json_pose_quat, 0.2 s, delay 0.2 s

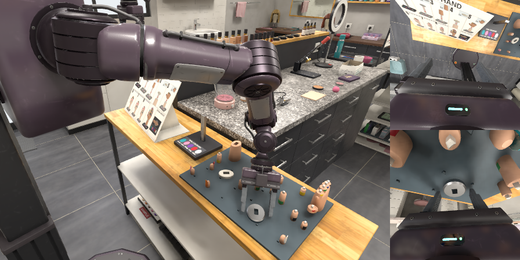R 398 -414 872, -46 -29 -84, 53 -85 0, 70. L 443 244 1278, 0 0 -100, 0 -100 0, 110. Base. Camera -84 -621 1437, 62 60 -51, 70 -71 1
{"right": {"position": [0.398, -0.414, 0.872], "rotation": [0.078, 0.921, 0.265, -0.275], "gripper": 0.070}, "left": {"position": [0.443, 0.244, 1.278], "rotation": [0.000, -1.000, 0.000, 0.001], "gripper": 0.110}, "base": [0.000, 0.000, 0.000]}

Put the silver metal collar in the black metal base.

{"right": {"position": [0.398, -0.414, 0.867], "rotation": [0.078, 0.921, 0.265, -0.274], "gripper": 0.030}}
